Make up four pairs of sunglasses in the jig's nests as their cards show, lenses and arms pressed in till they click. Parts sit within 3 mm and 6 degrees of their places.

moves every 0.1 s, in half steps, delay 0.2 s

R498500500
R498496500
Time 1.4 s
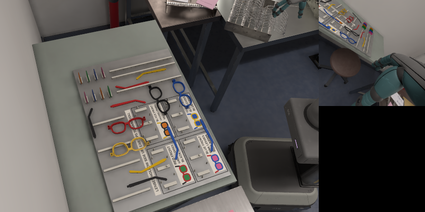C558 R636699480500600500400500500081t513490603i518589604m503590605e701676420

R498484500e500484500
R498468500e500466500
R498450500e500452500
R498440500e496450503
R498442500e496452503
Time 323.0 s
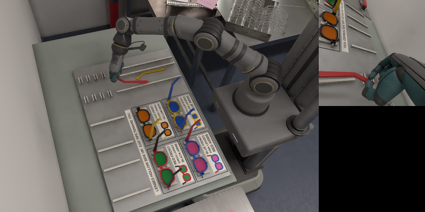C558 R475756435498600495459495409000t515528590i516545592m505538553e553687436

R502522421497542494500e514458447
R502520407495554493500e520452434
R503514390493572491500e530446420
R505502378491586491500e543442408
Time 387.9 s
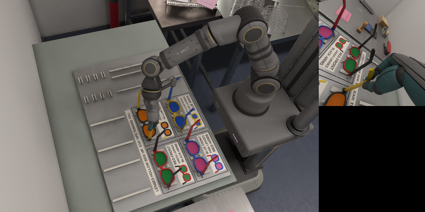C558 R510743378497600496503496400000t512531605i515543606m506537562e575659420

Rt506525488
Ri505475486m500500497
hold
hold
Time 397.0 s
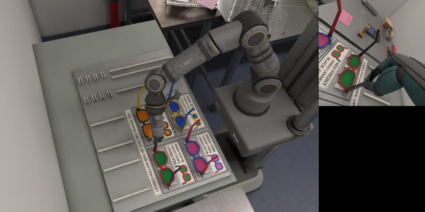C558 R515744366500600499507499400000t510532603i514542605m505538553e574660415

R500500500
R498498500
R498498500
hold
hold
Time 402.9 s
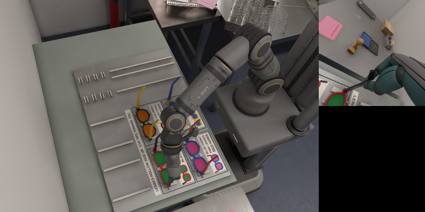C558 R527743333500600499506499400000t511533604i514542605m505536554e575660405

R500498502500518500500
hold
hold
hold
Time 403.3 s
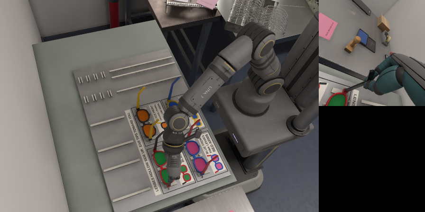C558 R527743333500600499497499400000t511533604i514542605m505537553e577659405

R498500500500496500500t508526487m500501499
R496500501500494500500
R496504501
R498508500
R500512500
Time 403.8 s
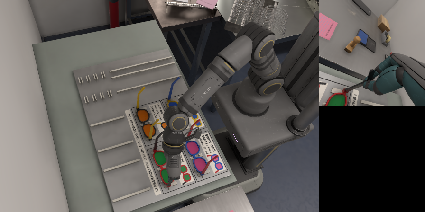C558 R527743333500600499499499400000t512532604i514542605m505538553e576660405

R500516500
R500518502
R498520502
hold
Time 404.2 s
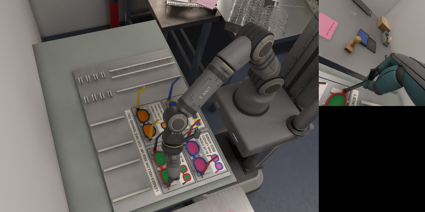C558 R527744333499600499499499400000t512533604i514542605m505538553e576660405

R498516502t504525488i505474485
R498512502
R498506502
R498500502
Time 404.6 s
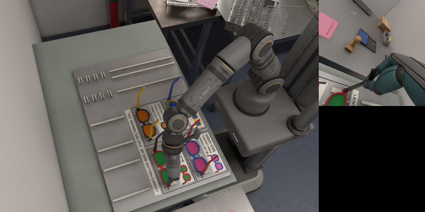C558 R527744333499600499499499400000t511533604i514542605m505538553e576660405

R498498502
hold
hold
Rt505519492i504480490
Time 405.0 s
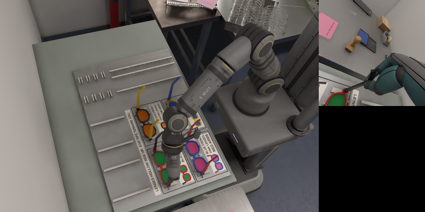C558 R527744333500600499499499400000t510533604i514542605m505538553e576660405

R500500500t501507498i501493497
Rt500499500i500501500
Rt500499500i500501500
R498500502t500499500i500501500
Rt500498500i500502500
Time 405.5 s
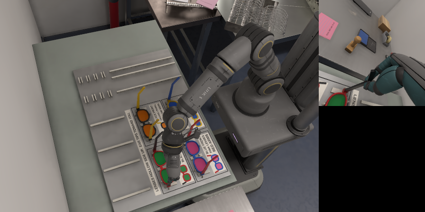C558 R527744333500600499499499400000t510531604i514544606m505538553e576660405

Rt501495500i500507500m500500501
Rt502489500i499515499m500499505
Rt502491500i499512499m500499504
Rt502495500i499507500m500499506
Rt501499500m500501503
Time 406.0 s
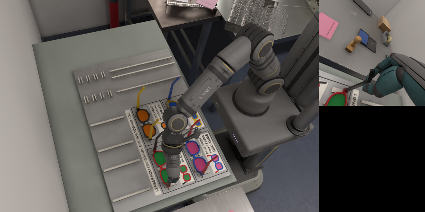C558 R527744333500600499499499400010t511523604i514554605m505537555e576660405

Rm500500502
R498496500m500500502
R496486499m500500502
R494470499m500500502
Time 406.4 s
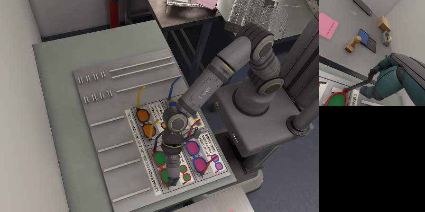C558 R527744333500600499499499400014t512521604i513558605m505537560e576660405

R500446502500498500500
R513428508
R545422517500496502500m500500501
R578432531499496504500
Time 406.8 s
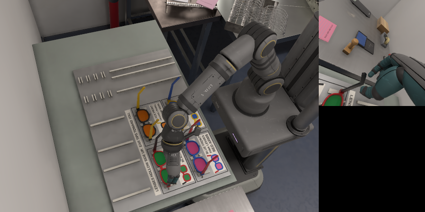C558 R527735333499600499500499400014t512521604i513558605m505537561e580658405

R601464539499494504500
R610500544499494504500
R604538543500494502500
R589562537500494502500
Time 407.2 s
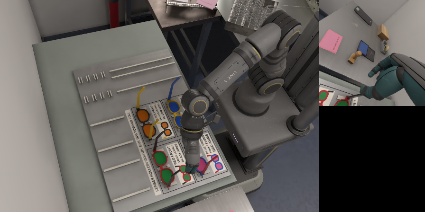C558 R541727338497600499502499400014t512521604i513558605m505537562e593652409

R565568528
R543562520
R526548512
R515534506
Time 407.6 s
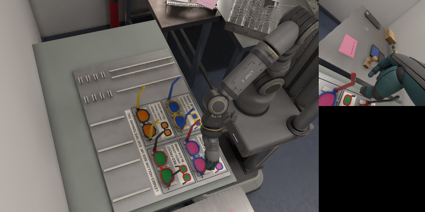C558 R556737344495600498505498400014t512521604i513558605m505537562e606650413

R505518503
R500508502
hold
hold
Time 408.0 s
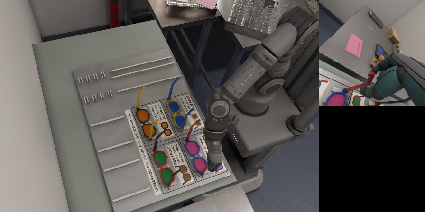C558 R559743345495600498505499400014t512521604i513558605m505537562e605650412

hold
R496498503496500499500t501505500i500495500
R493496505493498497500
R493496505493498497500t500504500i500495500
R496498503t500503500i500495500
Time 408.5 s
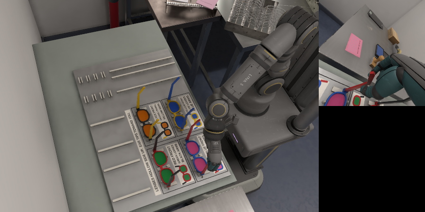C558 R559743345496600497505497400011t513523604i513556605m505537562e605650412

Rt500503500i501495500
Rt500504500i501495500
Rt500504500i501495500
Rt500504500i500495500
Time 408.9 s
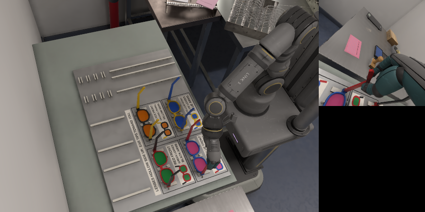C558 R558743346497600495506495400004t513527604i514550606m505537562e604650412

Rt500504500i500495500
Rt499504500i500495499
R495500497506500497500t500504499i501494498
R495500491509500495500t502514494i503485493m500500498
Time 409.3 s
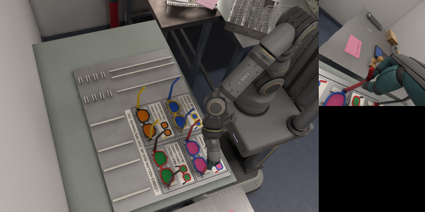C558 R558743346497600495506495400000t513531605i514545606m505537562e604650412

R495500491509500495500t503523489i505477488m500500497
Rt503525487i505476486
Rt504525488m500500497
R498500502i505476486
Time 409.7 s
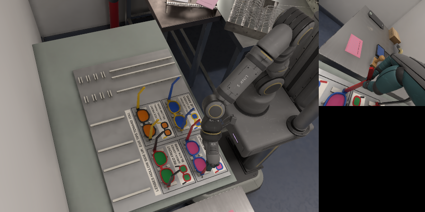C558 R558743344500600500506500400000t512533604i514543605m505537560e602650411

Rm500500497
Ri505476487
hold
Rm500500498
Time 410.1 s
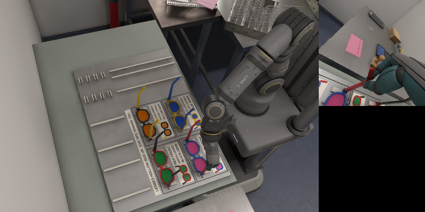C558 R558743344500600500506500400000t512533604i514543605m505537557e601650411

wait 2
R498498502500492500500m500500498
R498500502500486500500
R496504503500488500500
R496510501
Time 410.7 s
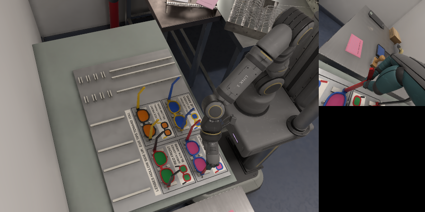C558 R558743345500600500509500400000t512533604i514543605m505537554e601650411

R498512500500498500500
R500516502
R500518502
R500518502
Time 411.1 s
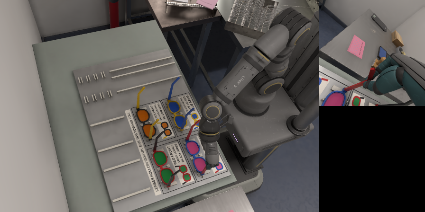C558 R557743344499600499513500401000t512533604i514543605m505537553e599651411

hold
hold
R498510500
R498504502
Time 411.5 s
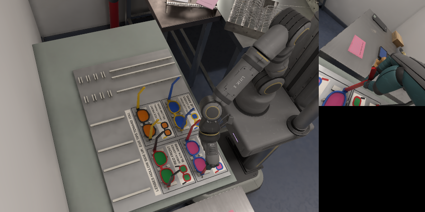C558 R558744345499600499513499401000t511533604i514543605m505537553e599651411

R498500502
R498496502
hold
R498498500
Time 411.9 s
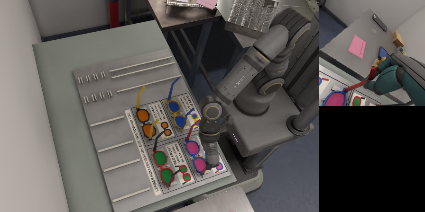C558 R558744345499600500513500401000t511533604i514543605m505537553e600651411

hold
hold
hold
hold
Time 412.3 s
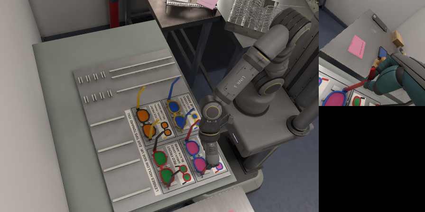C558 R557744345500600500513500401000t511533604i514543605m505537553e600651411

Rt504522490i505477488m500501500
Rt502510496i502489495
Rt500499500i500501500m500499500
Rm500499500
Rt500499500i500502500
Rt501499500i500502500
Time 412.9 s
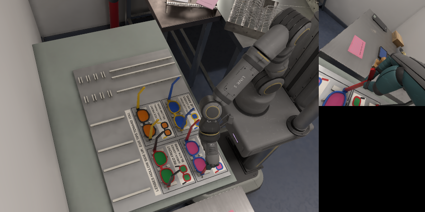C558 R557744345500600500513500401000t511531604i514544605m505537553e600651411

Rt500497500i499503500
Rt501490500i499511500m500500504
Ri499511500
Rt501494500m500500507
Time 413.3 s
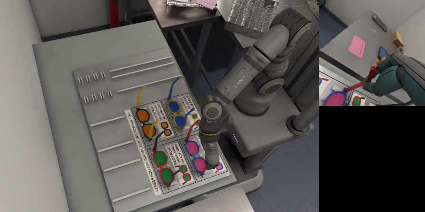C558 R557744345499600500513500401000t511529604i514546605m506537553e600651411

hold
Rm500500504
hold
R496490501
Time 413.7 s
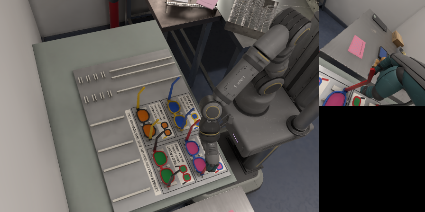C558 R557744345499600500513500401013t512521604i513557605m506537560e600651411

R492480499m500500501
R483464507
R472450518500502500500
R463450546498504502500
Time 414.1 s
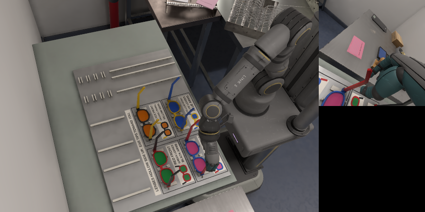C558 R556740345500600500513500401014t512521604i513557605m506537562e601650411

R457462577498506502500
R457480600499506504500
R460492609499506504500
R468508608499506504500
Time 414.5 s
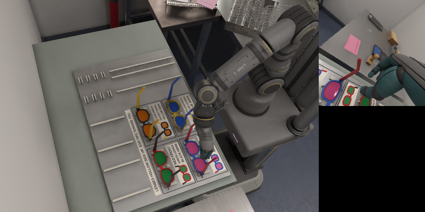C558 R550733354498600499510499401014t512521604i513557605m506537562e605650413

R475522601498506502500
R488536577500504502500
R499544549
R508540523
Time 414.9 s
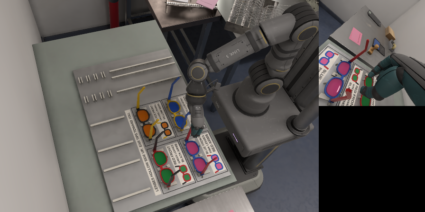C558 R545735373496600497507498400014t512521604i513557605m506537562e608650416

R508532511
R505520505
hold
hold
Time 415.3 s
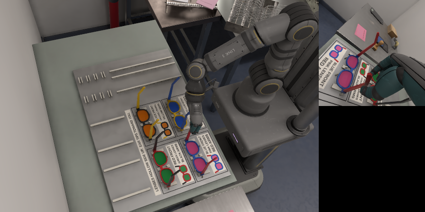C558 R546743378495600498506498400014t512521604i513557605m506537562e605650416

R500500500
hold
Ri500498500
R496500503498500498500t500504500i500494500
R495498505495500497500
R493498505493500497500t500504500i500494500
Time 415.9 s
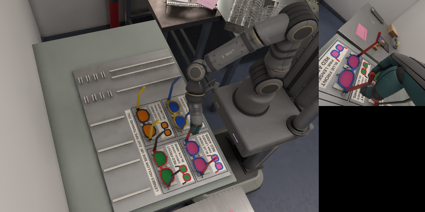C558 R546743378495600498506498400012t512522604i513555606m506537562e605650416

Rt501503500i501494500
R496500501498500498500t501503500i501494500
R498500500t500503501i501494500
Rt500504500i501494499
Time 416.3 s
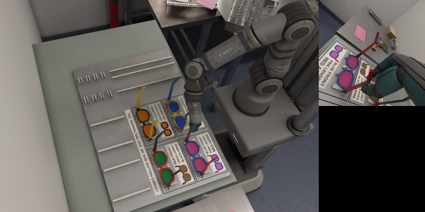C558 R546743378497600495506495400004t513526604i513548606m506537562e604650416

Rt500505500
Rt500506500
Rt501506498i501494498
R497500496504500497500t502515494i503484493m500500498
